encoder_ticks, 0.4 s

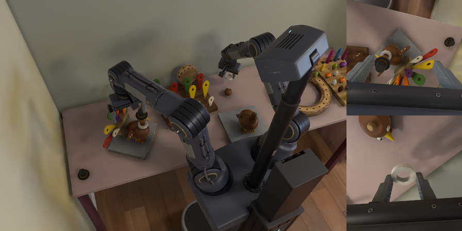R joints -18 55 -31 83 -17 36 66, 591 -263 57, 19 -25 -95, 80 60 0, 43. L joints 80 -8 58 95 -12 82 -20, 345 381 340, 0 0 -100, 0 100 0, 110. Torso joints 525. Base. Camera -413 538 1318, 55 -25 -79, -42 -91 0
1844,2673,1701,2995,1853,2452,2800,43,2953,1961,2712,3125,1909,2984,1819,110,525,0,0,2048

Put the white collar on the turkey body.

1673,2568,1595,3180,1868,2479,2977,33,2953,1961,2712,3124,1908,2984,1820,110,525,0,0,2048
